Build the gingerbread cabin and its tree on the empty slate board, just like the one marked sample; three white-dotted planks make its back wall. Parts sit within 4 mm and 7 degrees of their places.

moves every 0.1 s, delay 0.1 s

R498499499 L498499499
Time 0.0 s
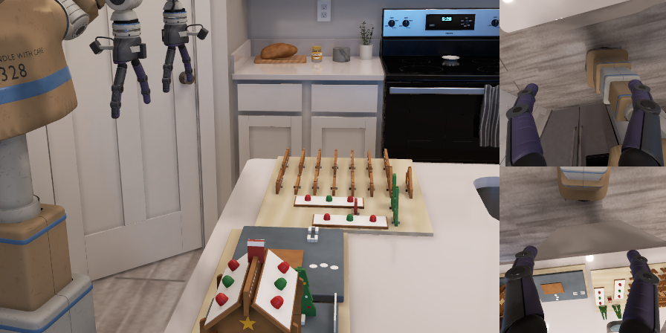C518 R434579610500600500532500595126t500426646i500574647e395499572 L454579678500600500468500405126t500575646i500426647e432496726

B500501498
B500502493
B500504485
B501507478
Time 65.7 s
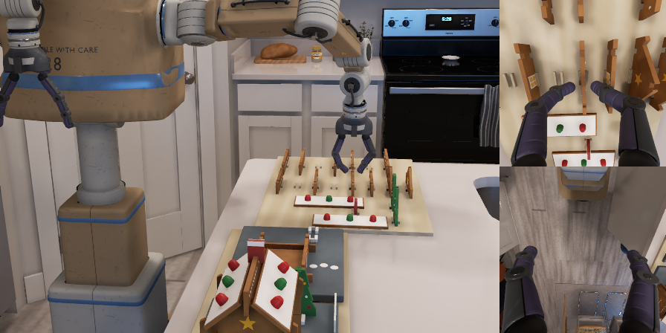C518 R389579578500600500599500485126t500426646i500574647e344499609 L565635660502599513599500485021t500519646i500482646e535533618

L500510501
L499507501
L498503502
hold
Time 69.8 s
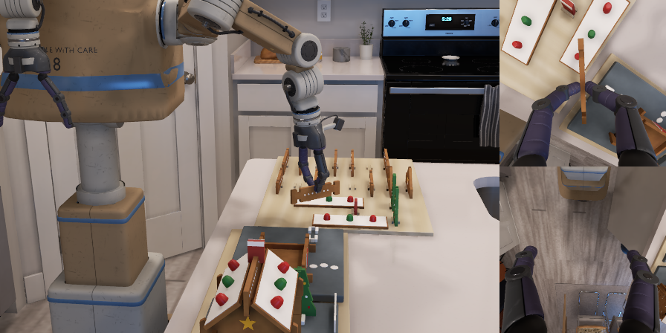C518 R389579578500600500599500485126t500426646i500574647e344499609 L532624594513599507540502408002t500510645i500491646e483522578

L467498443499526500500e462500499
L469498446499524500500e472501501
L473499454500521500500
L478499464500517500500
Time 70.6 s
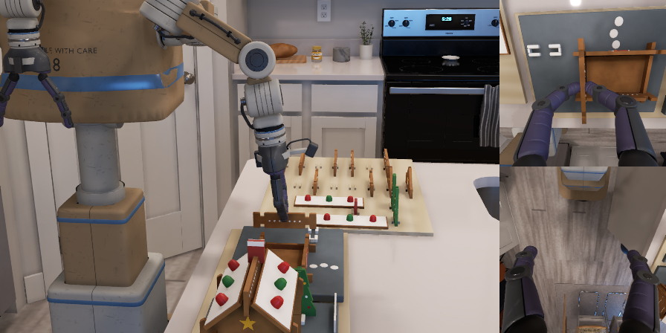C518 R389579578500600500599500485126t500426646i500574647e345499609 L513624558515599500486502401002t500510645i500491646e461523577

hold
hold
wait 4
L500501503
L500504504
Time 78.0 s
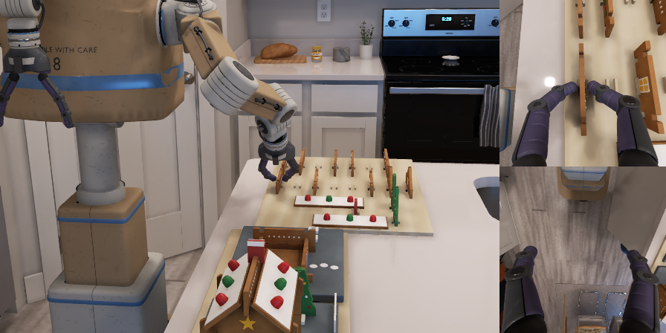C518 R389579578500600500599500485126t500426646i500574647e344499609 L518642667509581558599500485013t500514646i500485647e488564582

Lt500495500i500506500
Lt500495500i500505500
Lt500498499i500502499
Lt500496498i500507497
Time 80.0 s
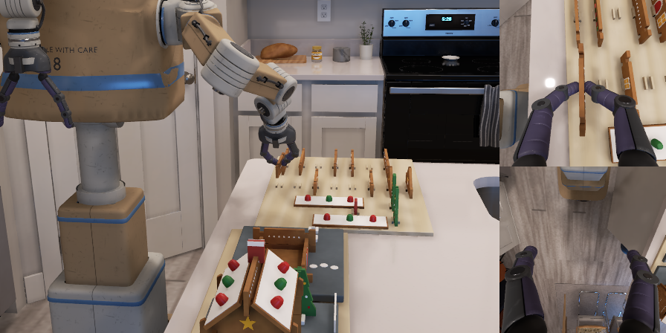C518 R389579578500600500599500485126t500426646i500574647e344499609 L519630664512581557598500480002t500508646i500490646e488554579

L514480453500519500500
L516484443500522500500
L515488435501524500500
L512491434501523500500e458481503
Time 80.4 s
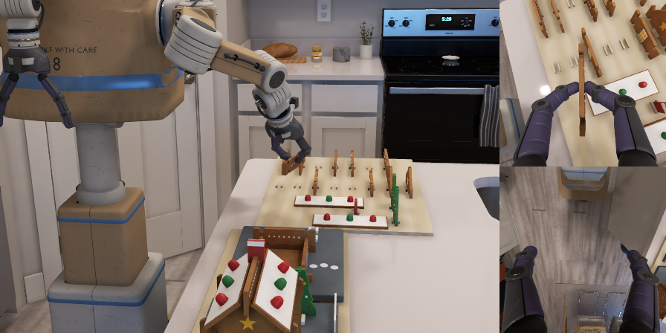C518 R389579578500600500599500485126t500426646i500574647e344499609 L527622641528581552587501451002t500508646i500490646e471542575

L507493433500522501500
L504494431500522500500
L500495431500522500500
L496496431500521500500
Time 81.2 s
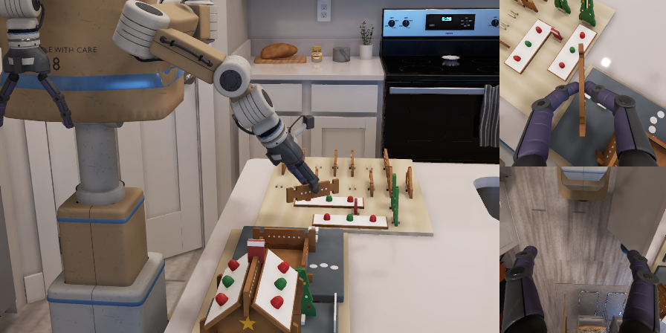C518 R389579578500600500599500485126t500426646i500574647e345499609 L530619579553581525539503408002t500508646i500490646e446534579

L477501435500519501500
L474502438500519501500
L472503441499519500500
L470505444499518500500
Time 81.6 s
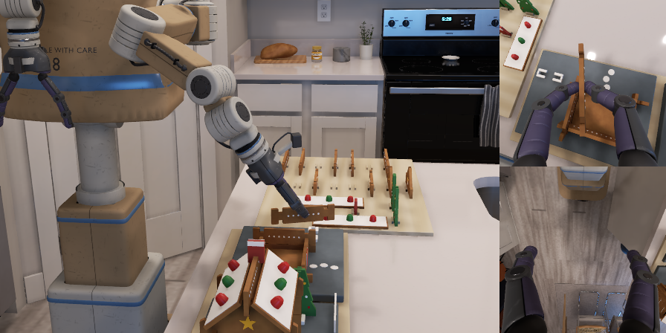C518 R389579578500600500599500485126t500426646i500574647e345499609 L520620549558581510511504401002t500508646i500490646e444537580

L471506453499515500500
L475507463499513500500
L483508477499509501500
L490508487499505501500
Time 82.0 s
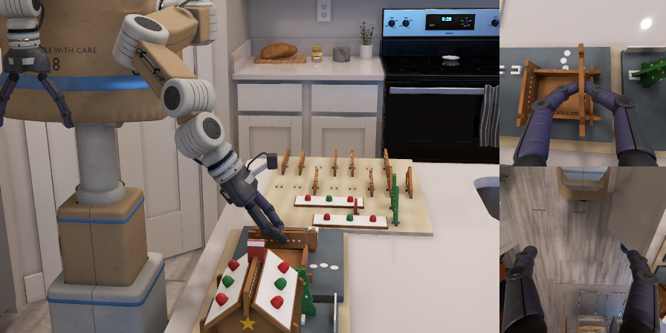C518 R389579578500600500599500485126t500426646i500574647e345499609 L510623529559580498492504400002t500508646i500490646e445541579

L496504495
hold
hold
hold
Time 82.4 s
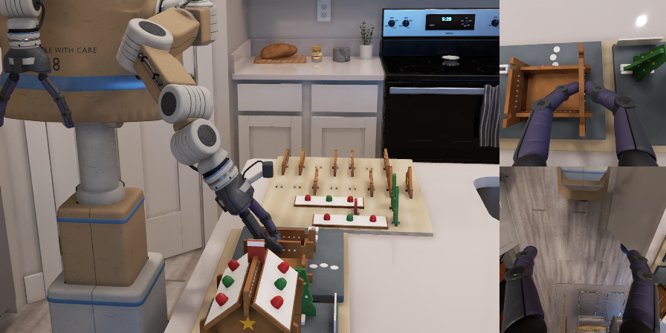C518 R389579578500600500599500485126t500426646i500574647e345499609 L508626525559581495487504401002t500508646i500490646e447543579

L499499502
L499500503500501500500
L499503503
L499505503500500499500
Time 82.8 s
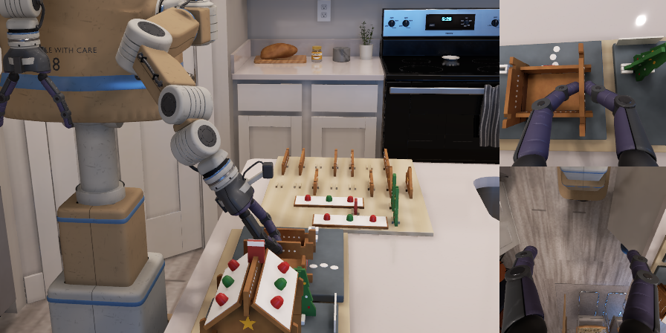C518 R389579578500600500599500485126t500426646i500574647e345499609 L508626525559581495486504401002t500508646i500490646e447544579

L499505503500500499500
L499504503
L499504502
L499504502
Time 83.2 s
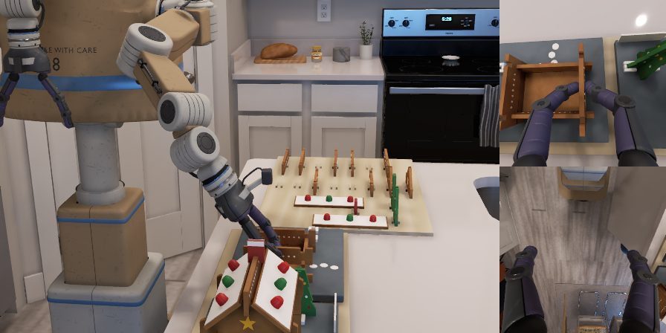C518 R389579578500600500599500485126t500426646i500574647e345499609 L508630526559580495486504401002t500508646i500490646e447546579

L500505502
L500504502
L499504502
L499504502
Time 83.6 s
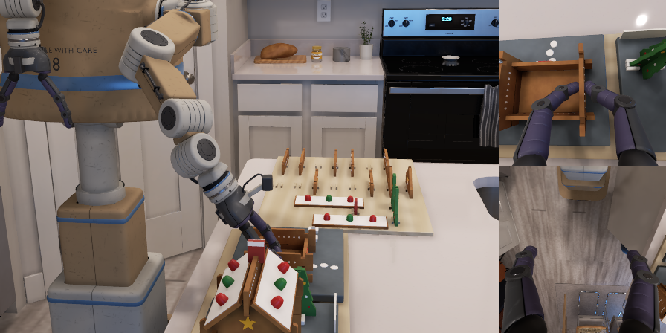C518 R389579578500600500599500485126t500426646i500574647e345499609 L508632526559580495486504401002t500508646i500490646e448548579

L499504502
L499503502
hold
hold
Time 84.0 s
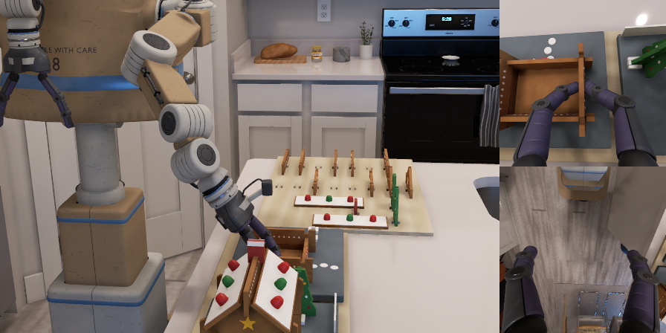C518 R389579578500600500599500485126t500426646i500574647e345499609 L508634526559580495486504401002t500508646i500490646e449549579

Lt500496498i500507497
Lt500499500i500501500
Lt500502500i500498500
Lt500504500i500496500
Lt500510500i500492500
Lt500509500
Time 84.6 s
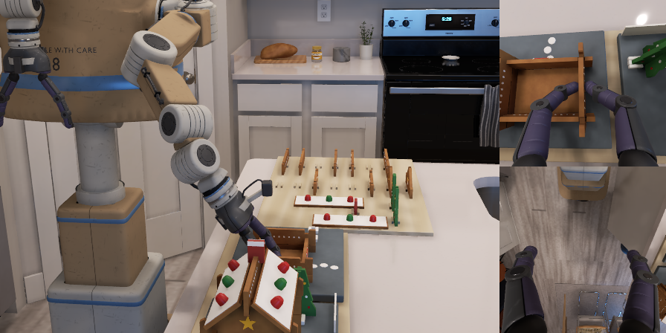C518 R389579578500600500599500485126t500426646i500574647e345499609 L508635526559580495486504401007t500511646i500487647e449550579

Li500496500
Lt500501500
L499493502
L499485502
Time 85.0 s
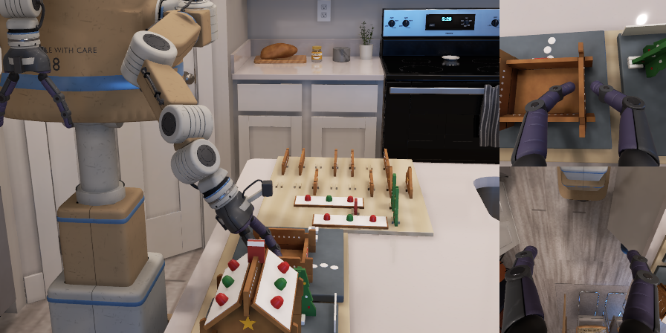C518 R389579578500600500599500485126t500426646i500574647e345499609 L508635526559580495486504401021t500519646i500481647e449550579

L501479506500499500500
L504478514500497501500
L509479526500494502500e492479502
L515481540501490503500
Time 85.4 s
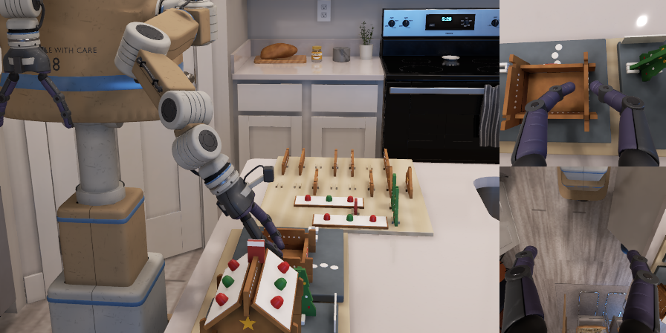C518 R389579578500600500599500485126t500426646i500574647e345499609 L509628528559581496488503401021t500519646i500481647e445544579

L520484553501486504500
L525486562500484504500
L526489566500483505500
L527491568500482505500
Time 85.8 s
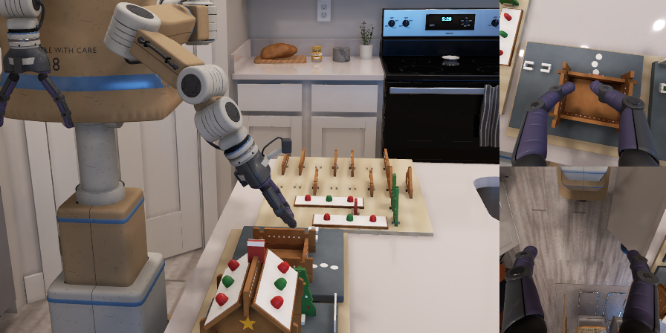C518 R389579578500600500599500485126t500426646i500574647e345499609 L517621550554584506507502400021t500519646i500481647e441535581

L528492570500481505500e521485493
L528494570499482506500e529487491
L528496570498482506500e536492490
L527497569498482505500e542494490
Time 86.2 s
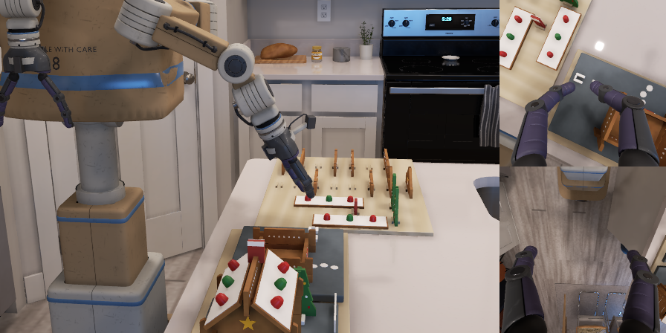C518 R389579578500600500599500485126t500426646i500574647e345499609 L528618581543589517533502406021t500519646i500481647e449529579

L527496568498482505500e552494492
L527497569498482504500e562496497
L527499570498482504500e569497503
L527499568497483504500
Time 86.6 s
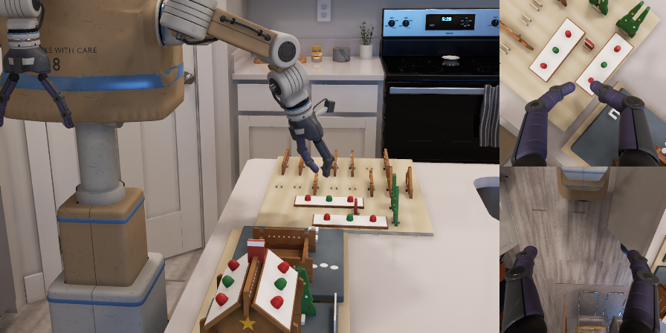C518 R389579578500600500599500485126t500426646i500574647e345499609 L539618612531592523557501418021t500519646i500481647e473526576

L527500568496483504500
L527501570496482504500
L527502569496483503500
L526503569496483502500
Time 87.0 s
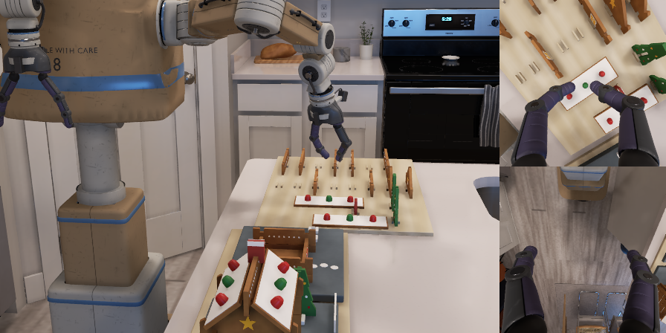C518 R389579578500600500599500485126t500426646i500574647e344499609 L550619642518595524577501436021t500519646i500481647e508526588

L526504569495483502500
L526506570495482502500
L527509570495482501500
L526511566495483500500
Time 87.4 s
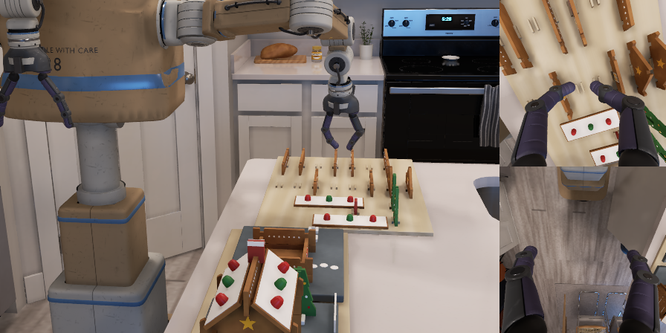C518 R389579578500600500599500485126t500426646i500574647e344499609 L561622672508598521591501458021t500519646i500481647e533531615

L522514559496485500500
L518516548496488500500
L513516534497492499500
L507515519499495498500
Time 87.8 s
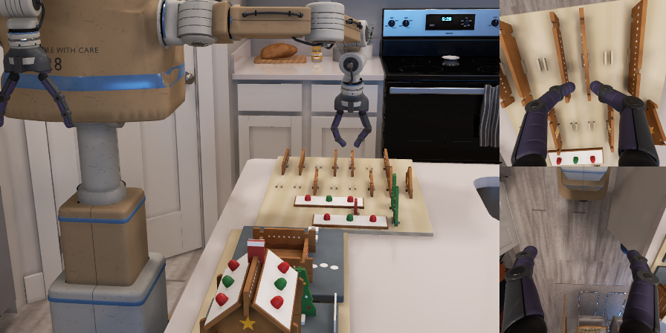C518 R389579578500600500599500485126t500426646i500574647e344500609 L570628698501599515598502480021t500519646i500481647e542541645

L503510509
L501504503
hold
hold
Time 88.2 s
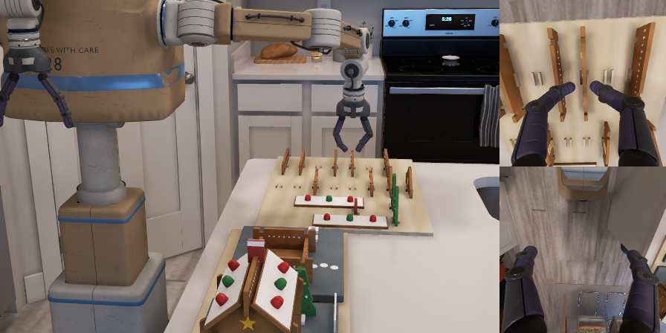C518 R389579578500600500599500485126t500426646i500574647e344500609 L572634704502599514599500484021t500519646i500481647e542545653

hold
L500503501499500500500
L501508501
L500511501
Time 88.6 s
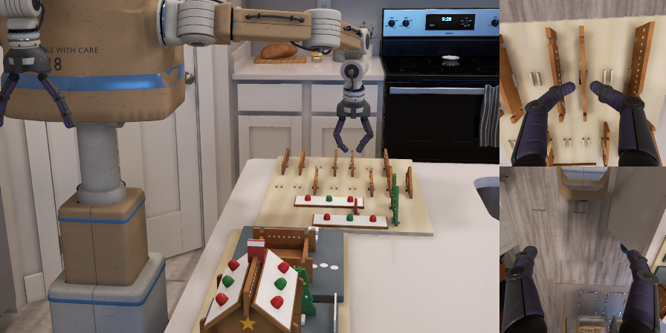C518 R389579578500600500599500485126t500426646i500574647e344500609 L572634704502599514599500484021t500519646i500481647e542545654

L499513501
L499512500
L499509501
L499505501
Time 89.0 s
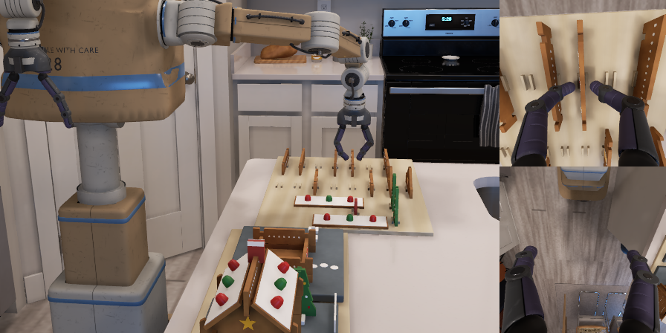C518 R389579578500600500599500485126t500426646i500574647e344500609 L572640704502599513599500484021t500519646i500481647e541547656

hold
hold
hold
Lt500495500i500505500
hold
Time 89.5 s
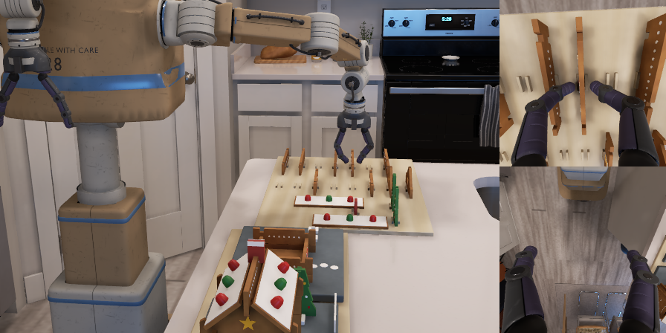C518 R389579578500600500599500485126t500426646i500574647e344500609 L572642704502599514599500484021t500519646i500481647e541548656

Lt500495500i500505500
Lt500495500i500505500
Lt500495500i500505500
Lt500495500i500505500
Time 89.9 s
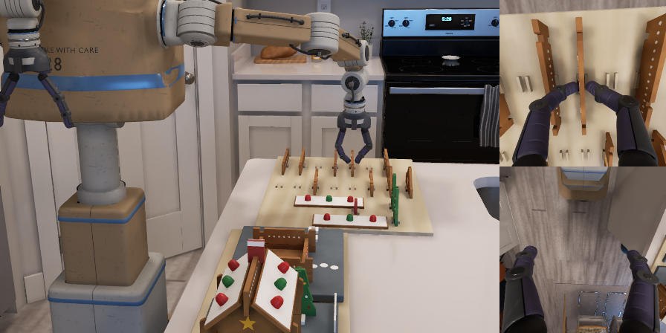C518 R389579578500600500599500485126t500426646i500574647e344500609 L572642704502599514599500484009t500512646i500487647e541548656

Lt500498500i500501500
Lt500497498i500505497
Lt500494497i500510495
Lt500492496i500514494
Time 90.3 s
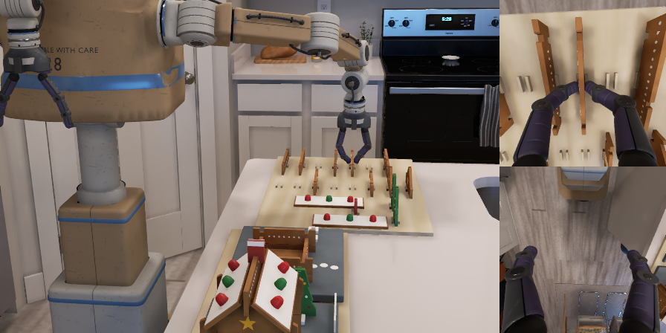C518 R389579578500600500599500485126t500426646i500574647e344500609 L572642704502599514599500484004t500510646i500489647e541548656

L499496501
L499492501
L498488501i500512495
L498485501
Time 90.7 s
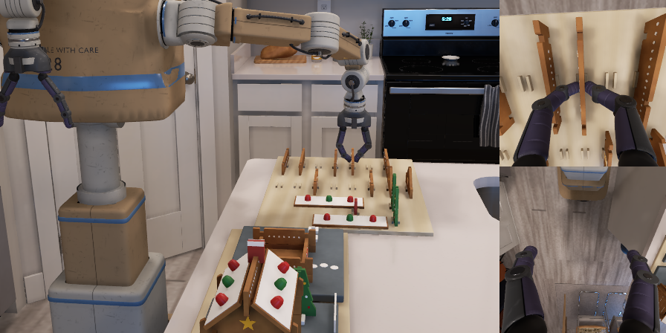C518 R389579578500600500599500485126t500426646i500574647e344500609 L572640704502599514599500484002t500509646i500490646e541547656

L499485501
L499487501
L499490501
hold
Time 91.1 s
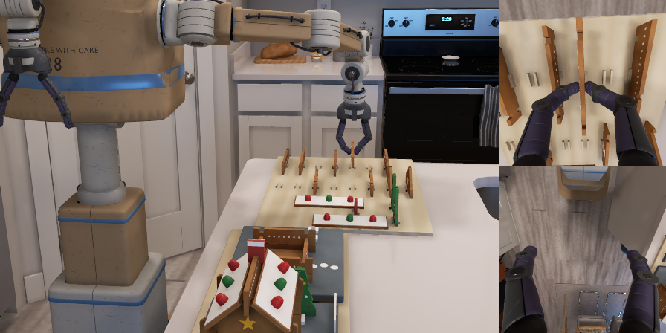C518 R389579578500600500599500485126t500426646i500574647e344500609 L572635704502599514599500484002t500509646i500490646e542545654

hold
hold
L496493495500503500500
L493487487500508500500
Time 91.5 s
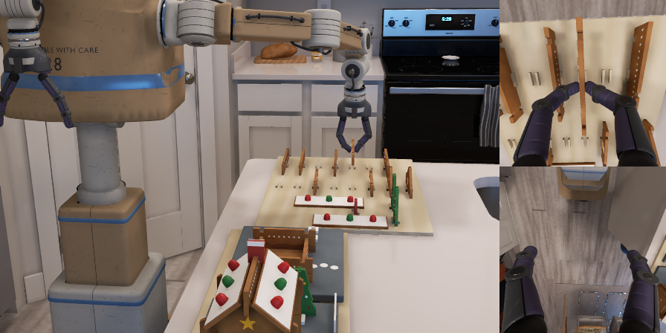C518 R389579578500600500599500485126t500426646i500574647e344500609 L572634704502599514599500484002t500509646i500490646e542545654

L490485474500515500500
L485487463500521500500
L481488453500527501500
L479489444500532501500
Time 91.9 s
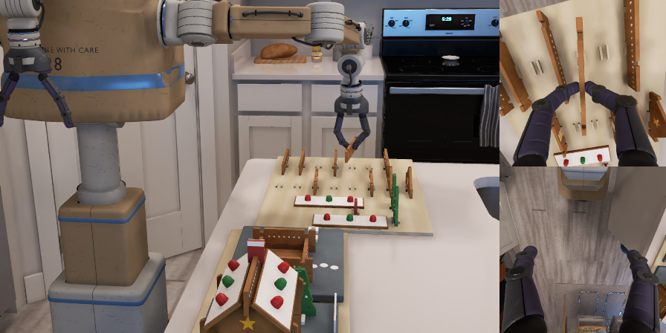C518 R389579578500600500599500485126t500426646i500574647e344500609 L569629693506599513593499464002t500509646i500490646e542539640

L478491441500533501500
L477492440500534501500
L476493439500535501500
L477494441500535501500
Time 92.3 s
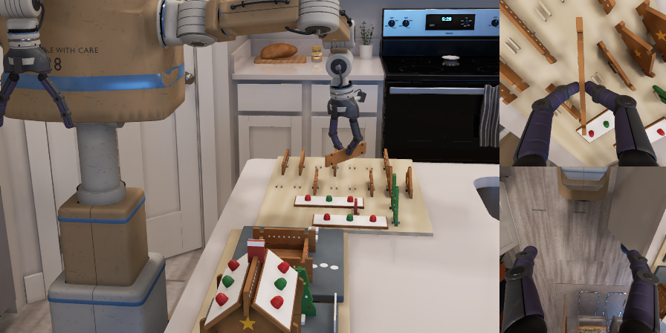C518 R389579578500600500599500485126t500426646i500574647e344499609 L561625666511599509564500423002t500509646i500490646e534529617

L477495439500535502500
L477495439500535501500
L478495439499535501500
L478495440499534501500
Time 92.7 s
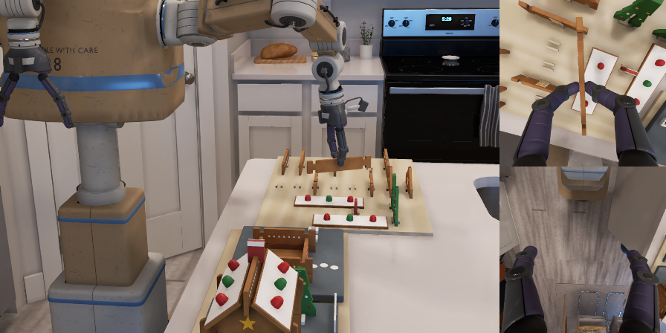C518 R389579578500600500599500485126t500426646i500574647e344499609 L552623638514599503515501401002t500509646i500490646e519524598

L477496440500535501500
L478497441500534500500
L478497441499534500500
L478496441499534501500
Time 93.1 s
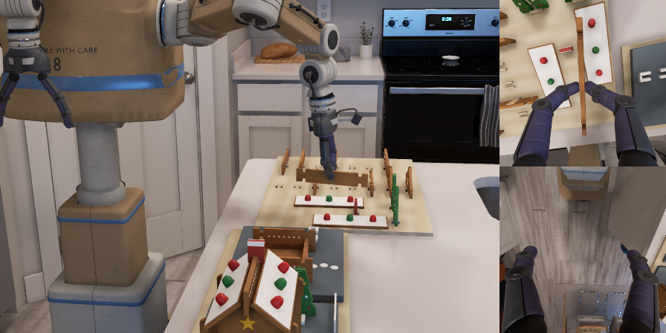C518 R389579578500600500599500485126t500426646i500574647e344499609 L544622610513599496463501407002t500509646i500490646e500521585

L479496441500534501500
L479497441500534500500
L478498441499534500500
L478497440499534500500
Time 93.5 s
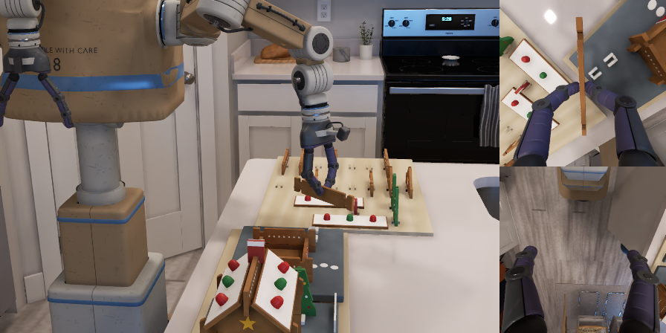C518 R389579578500600500599500485126t500426646i500574647e344499609 L535621582509599491421501439002t500509646i500490646e485522579

L479497442499533500500
L480498445499532500500
L482499452499528500500e504507499
L486498459498523500500
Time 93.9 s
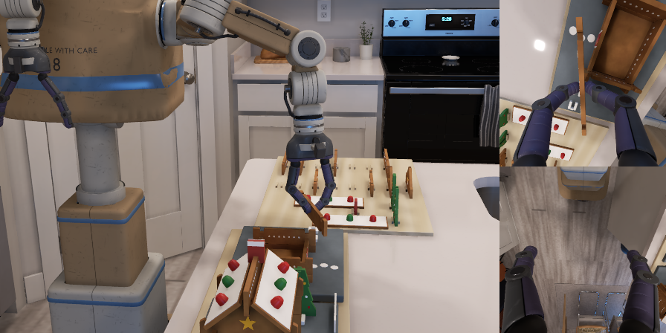C518 R389579578500600500599500485126t500426646i500574647e344499609 L527621556503599488401501486002t500509646i500490646e479525577

L491498472498516500500
L493499483499510500500
L496498493499505500500
L499498500
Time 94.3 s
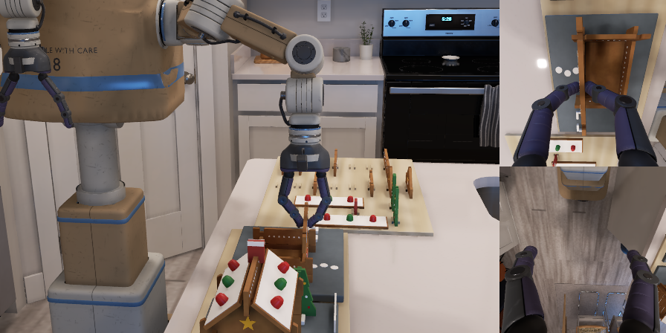C518 R389579578500600500599500485126t500426646i500574647e344499609 L522622541499599488401501513002t500509646i500490646e481528577

L500498502
hold
hold
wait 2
L498497503
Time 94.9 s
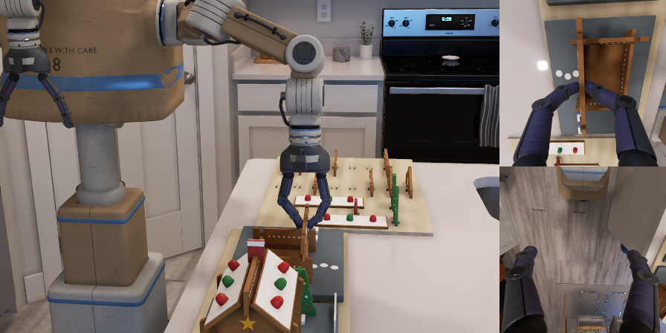C518 R389579578500600500599500485126t500426646i500574647e344499609 L522621540499599487401501515002t500509646i500490646e482528577

hold
L499498502
hold
hold
L499501502499500500500
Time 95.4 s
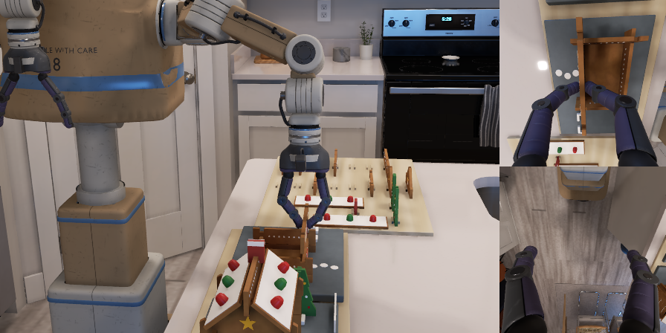C518 R389579578500600500599500485126t500426646i500574647e344499609 L522621541499599487401501514002t500509646i500490646e482528577

L499504502
L499505502499501500500
L499505502
L499505502499500500500
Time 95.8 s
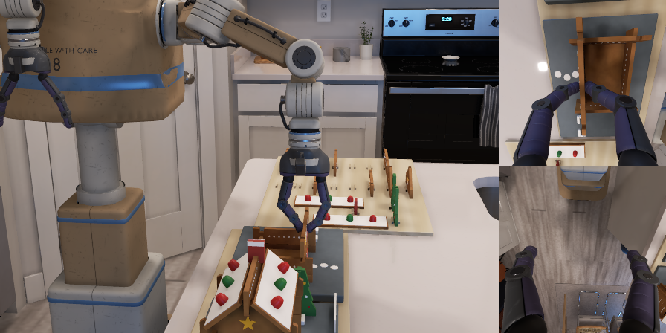C518 R389579578500600500599500485126t500426646i500574647e344499609 L522624541499599486401501515002t500509646i500490646e482529577

L499504502
L499504502
L499504502
L499504502
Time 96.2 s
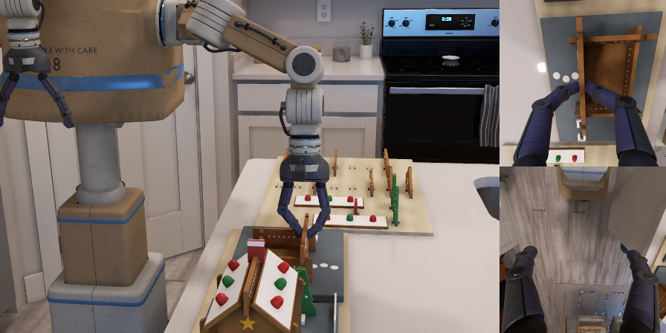C518 R389579578500600500599500485126t500426646i500574647e344499609 L522627541499599485401501515002t500509646i500490646e482531577

L499504502
L499504502
L499504502
hold
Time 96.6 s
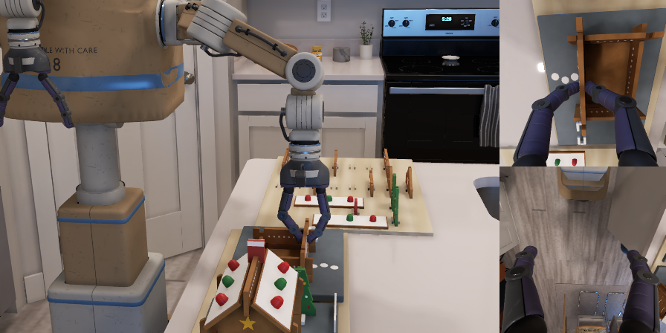C518 R389579578500600500599500485126t500426646i500574647e344499609 L522629541499599485401501515002t500509646i500490646e482533577

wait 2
Lt500494497i500509496
Lt500498499i500503499
Lt500501500i500499500
Lt500503500i500497500
Lt500505500i500495500
Lt500509500i500492500
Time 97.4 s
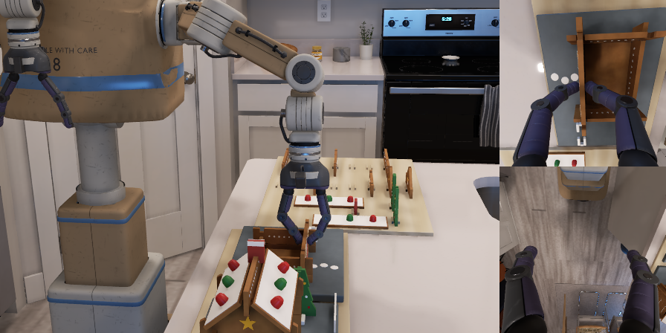C518 R389579578500600500599500485126t500426646i500574647e344499609 L522630541499599485401501515006t500511646i500488646e482533577

Lt500507500i500494500
hold
L499497501
L499490501
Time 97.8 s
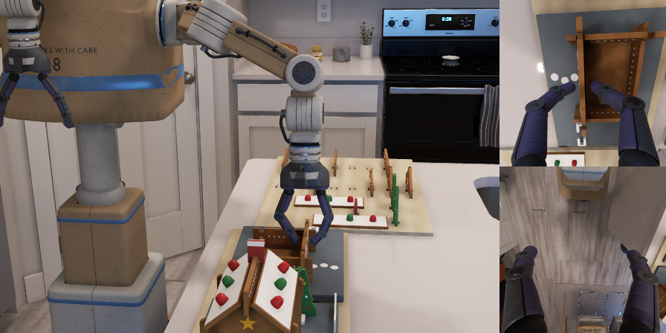C518 R389579578500600500599500485126t500426646i500574647e344499609 L522630541499599485401501515021t500519646i500482646e482533577

L499483503500499500500
L501481512499495500500
L504484522499489500500
L507487535499482500500
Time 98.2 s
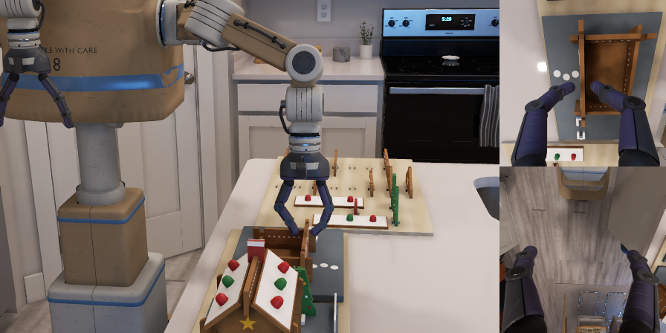C518 R389579578500600500599500485126t500426646i500574647e344499609 L523625543499599484401501512021t500519645i500481646e481530577

L510490546498476500500e494485502
L513491555497471500500e498484503
L515493561497468500500e503488503
L516494563497466499500e508492503
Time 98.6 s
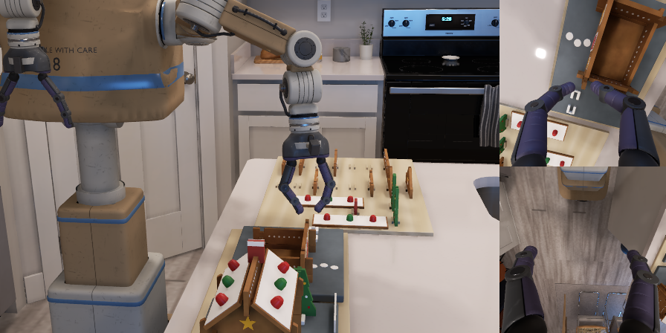C518 R389579578500600500599500485126t500426646i500574647e344499609 L527620561505598481403501477021t500519645i500481646e477522578

L515496563497466498500e513495503
L514497563498466498500
L515497564498465498500
L516498563498465497500
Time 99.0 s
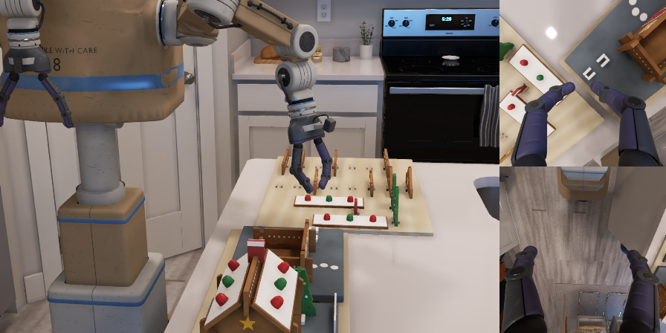C518 R389579578500600500599500485126t500426646i500574647e344499609 L533619589518597482427500431021t500519645i500481646e483519579

L515499563499466497500
L515499564499466497500
L515499562499466497500
L515500562500465496500
